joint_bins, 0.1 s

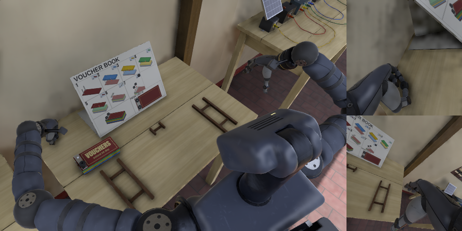R joints 108 85 -68 126 -89 94 -139, 400 -350 312, 0 0 -100, 100 0 0, 96, tips 15 -12 123, 21 106 124, 4 106 125, -13 107 122, -28 104 102. L joints 74 50 -83 57 99 -44 -24, 683 398 2, 0 0 -100, -92 39 0, 9, tips 17 -29 107, 18 -63 108, 6 -44 66, -10 -40 59, -21 -40 54. Torso joints 619. Base. Camera -34 313 928, 52 -37 -77, -47 -88 10

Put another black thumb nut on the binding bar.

128 128 128 128 128 128 128 255 128 128 128 128 128 128 128 128 128 128 128 128 128 128 128 131 129 129 130 127 125 130 0 128 128 128 128 128 128 128 128 127 128 128 128 128 128 127 128 128 128 128
